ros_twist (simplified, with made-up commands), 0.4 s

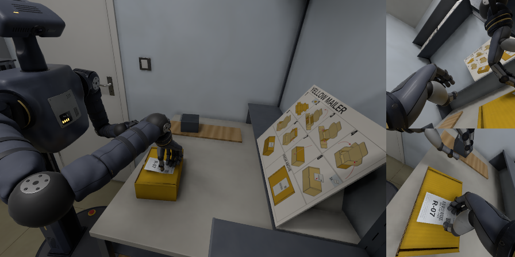R 500 -58 96, -7 -18 -98, 33 92 -19, 31, tips 15 24 124, 21 72 126, 4 69 125, -13 70 122, -27 72 109. L 475 112 166, 94 0 -34, -34 0 -94, 18, tips 15 -30 124, 21 -63 125, 4 -63 125, -13 -64 122, -28 -66 109. Base. Camera 617 -618 564, -3 88 -47, 100 5 4

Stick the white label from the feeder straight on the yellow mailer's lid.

right_twist: {linear: {x: 0.000, y: 0.000, z: 0.000}, angular: {x: 0.00, y: 0.00, z: 0.00}}
right_gripper: {position: 0.033}
right_thumb: {thumb_x: 0.000, thumb_y: 0.000, thumb_z: 0.000}
right_index: {index_x: 0.002, index_y: -0.006, index_z: 0.001}
right_middle: {middle_x: 0.000, middle_y: 0.000, middle_z: 0.000}
right_ring: {ring_x: 0.000, ring_y: 0.000, ring_z: 0.000}
right_little: {little_x: 0.000, little_y: 0.000, little_z: 0.000}
left_twist: {linear: {x: 0.080, y: 0.254, z: 0.014}, angular: {x: 0.00, y: 0.17, z: -0.01}}
left_gripper: {position: 0.030}
left_thumb: {thumb_x: 0.000, thumb_y: 0.009, thumb_z: 0.000}
left_index: {index_x: 0.000, index_y: -0.011, index_z: 0.000}
left_middle: {middle_x: 0.000, middle_y: -0.010, middle_z: 0.000}
left_ring: {ring_x: 0.000, ring_y: -0.012, ring_z: 0.000}
left_little: {little_x: 0.000, little_y: -0.008, little_z: 0.000}
cmd_vel: {linear: {x: 0.000, y: 0.000}, angular: {z: 0.000}}
